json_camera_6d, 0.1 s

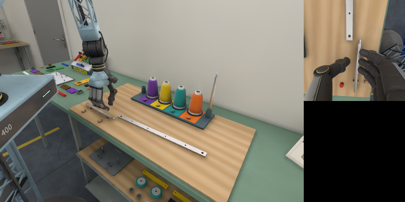R -231 13 881, 7 90 43, -59 39 -71, 23, tips 0 -24 176, 30 23 178, 0 22 178, -30 23 178. Base. Camera 526, 2 -87 -49
{"arm": {"position": [-0.231, 0.013, 0.881], "rotation": [0.804, 0.204, -0.559, -0.590, 0.390, -0.707], "gripper": 0.023, "thumb": [0.000, -0.024, 0.176], "index": [0.030, 0.023, 0.178], "middle": [0.000, 0.022, 0.178], "ring": [-0.030, 0.023, 0.178]}, "base": [0.000, 0.000, 0.000]}

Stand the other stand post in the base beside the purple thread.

{"arm": {"position": [-0.259, 0.025, 0.887], "rotation": [0.789, 0.312, -0.529, -0.614, 0.378, -0.693], "gripper": 0.023, "thumb": [0.000, -0.025, 0.176], "index": [0.030, 0.022, 0.178], "middle": [0.000, 0.022, 0.178], "ring": [-0.030, 0.023, 0.178]}, "base": [0.000, 0.000, 0.000]}
